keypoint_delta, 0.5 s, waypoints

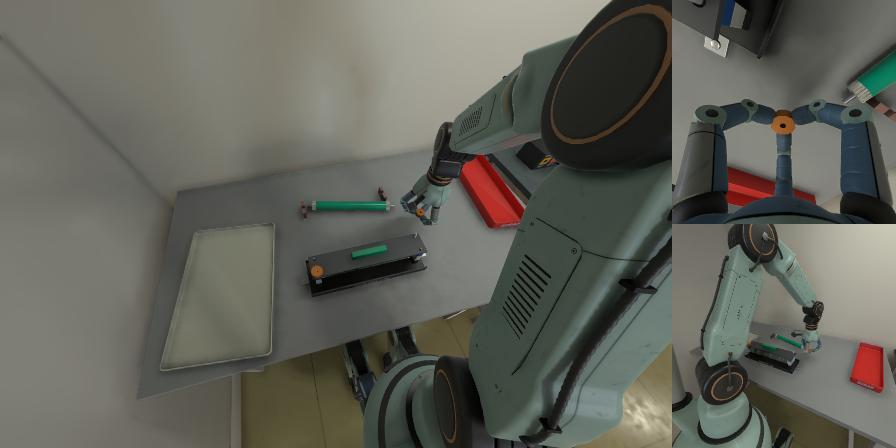R 249 541 398, 0 100 0, -22 0 97, 20, tips 0 -19 132, 16 9 131, -15 9 131. Base. Head -14 56. Camera 591, 0 83 56, 100 0 0

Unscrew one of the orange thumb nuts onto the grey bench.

R507546515489499515512499487t500509494i489493492m511491490 B500500500
